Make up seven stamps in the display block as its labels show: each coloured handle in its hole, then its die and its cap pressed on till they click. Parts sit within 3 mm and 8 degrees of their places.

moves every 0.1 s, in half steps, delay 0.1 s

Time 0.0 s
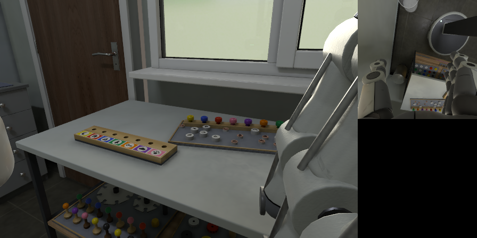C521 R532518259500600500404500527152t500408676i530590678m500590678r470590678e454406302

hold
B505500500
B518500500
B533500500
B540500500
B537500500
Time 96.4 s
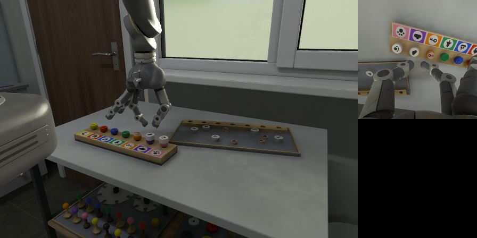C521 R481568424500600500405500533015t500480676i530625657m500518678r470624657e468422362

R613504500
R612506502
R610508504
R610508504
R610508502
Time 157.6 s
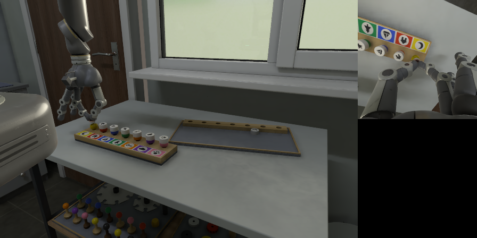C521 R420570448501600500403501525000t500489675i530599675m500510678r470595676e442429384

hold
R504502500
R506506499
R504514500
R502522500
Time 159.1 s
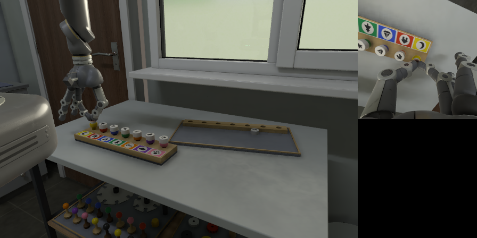C521 R420571448500600500403500524000t500488675i530599675m500510677r470595676e443429384

R500506500t500528484i500503498m500457470r500503499
R500512500t500515492i500512493m500475485r500513493
R500510500t500498500i500519487m500499498r500521488
Rt500492501m500508500r500525483
Rt500491501i500511492m500510501r500518487
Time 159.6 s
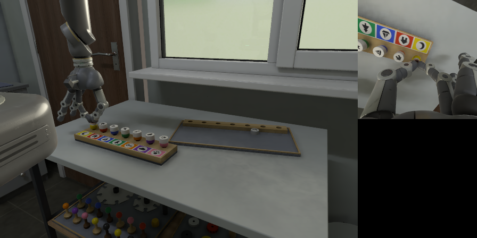C521 R420573448500600500403500525000t500487675i530613666m500509677r470611668e443430385

R500494500i500509492r500510492
R500482500t500496501m500504501
R506472499t500499500i500504496
R536478498
R571490498
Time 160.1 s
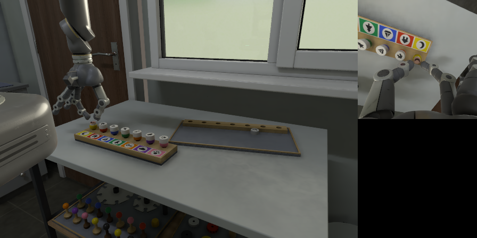C521 R422568448500600500403500524016t500480676i530624657m500518678r470624657e445428382

R595498496e554502482
R607500494
R611502494
R611504494
R613504494
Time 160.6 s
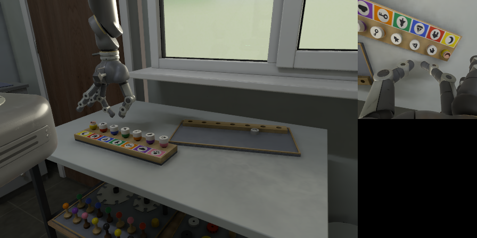C521 R449568446500600500403500524015t500480676i530624657m500518678r470624657e459429377

R613504494
R611506494
R611506496
R609506496
R609506494
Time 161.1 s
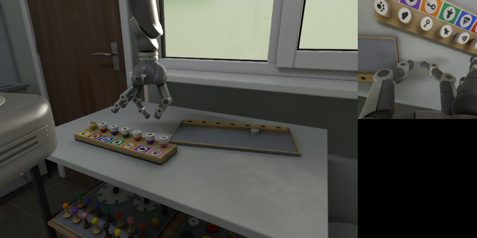C521 R477569445500600500403500524015t500480676i530624657m500518678r470624657e471432373

R611506496
R611508494
R611508494
R611508496
R609508496
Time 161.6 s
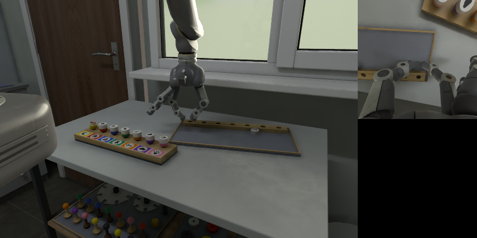C521 R511571443500600500403500524015t500480676i530624657m500518678r470624657e486443370

R609508494
R611508494
R611510494
R611512494
R607510496
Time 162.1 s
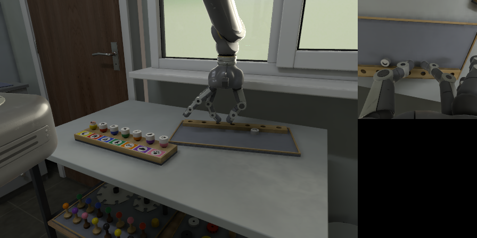C521 R542574442500600500403500524015t500480676i530624657m500518678r470624657e497458369

R597510497
R581512497
R547514497
R516514500
R500508502
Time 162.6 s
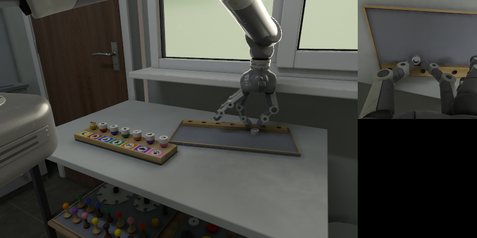C521 R562577441499600500403499524015t500480676i530624657m500518678r470624657e502472371

hold
hold
hold
R498508500t500504500m500496500
R496516500m500495500
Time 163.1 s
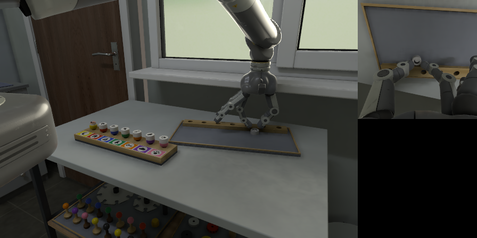C521 R562578441500600500403500525015t500480676i530624657m500518678r470624657e502472372

Rt500504500m500495500
R500502500t500504500m500495500
Rt500504500m500495500
R500500500t500504500m500495500
R500488500t500499500m500494499
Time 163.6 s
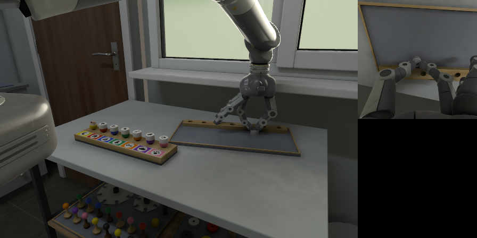C521 R562580441500600500403500525005t500485676i530624657m500513679r470624657e502473372

R494476499t500506498i500499501m500490496r500499501
R466466500t500519491i500497503m500471484r500494505
R433464503t500531483i500494505m500456470r500493506
R409466504t500535479i500492506m500452464r500492506
R395472505i500492506r500492506e467424488
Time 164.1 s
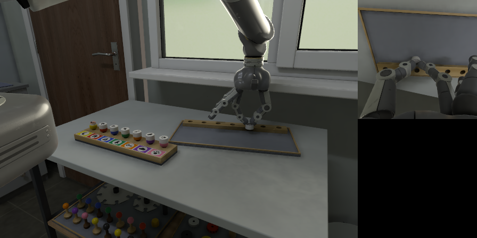C521 R554573441500600500403500525004t500484676i530622659m500511679r470620661e500463370

R389480504i500492506r500492506e467434490
R389484506i500492505r500492505
R389486506i500492505r500492505
R389486506i500492505r500492505
R391488506i500493504r500492505
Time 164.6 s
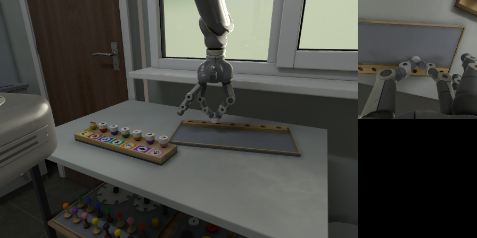C521 R524568443501600500403501525004t500484676i530609668m500511679r470608669e489444368

R391490506i500493504r500492505
R389492504i500493504r500494503
R389494504
R389494504i500494503
R389494506r500498500
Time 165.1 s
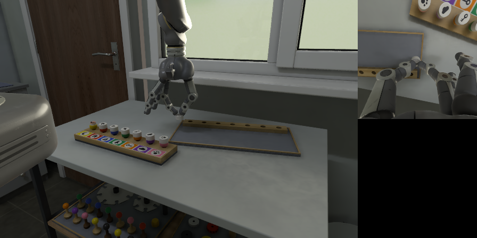C521 R494565444501600500403501525004t500484676i530599674m500511679r470597675e476433370

R389496506
R389496506
R389498506
R391498506
R389500504
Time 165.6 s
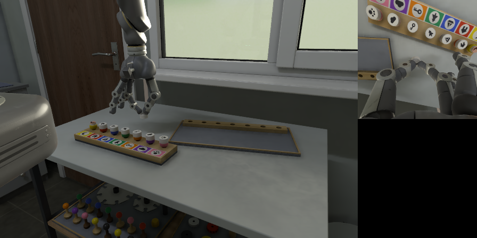C521 R459564446501600500403501525004t500484676i530595676m500511679r470595676e460427374

R389500504
R389500506
R391502506
R399506503
R415508503
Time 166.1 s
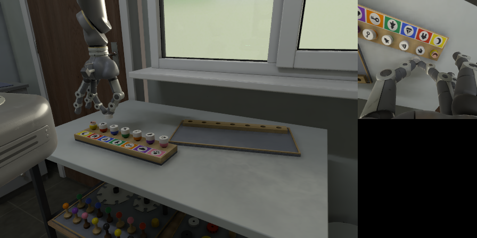C521 R429565447501600500403500525004t500484676i530595676m500511679r470595676e446426380

R452512501
R486516500
R502512500
hold
hold
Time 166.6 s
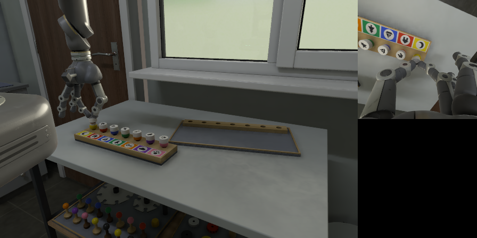C521 R420568447500600500403500525004t500484676i530595676m500511679r470595676e443428382

R496500502
R496500502
R496504502
R500510500
R500520500
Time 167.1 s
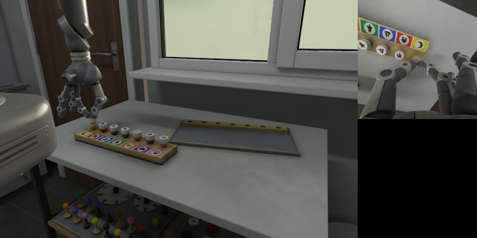C521 R419568448500600500403500525004t500484676i530595676m500511679r470595676e443428383

R500528500
R500532500
R500536498
R500538498
R500534498
